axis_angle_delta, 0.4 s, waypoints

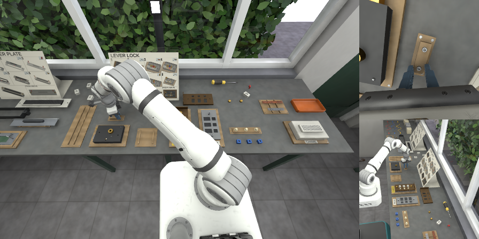R 505 493 30, 1 1 -100, 96 28 1, 24. Base. Camera -7 145 742, 54 -4 -84, -7 -100 0

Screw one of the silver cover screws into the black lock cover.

position: 0.0 0.0 0.0; rotation: 0.76 -0.59 -0.25 0.1; gripper: 0.0
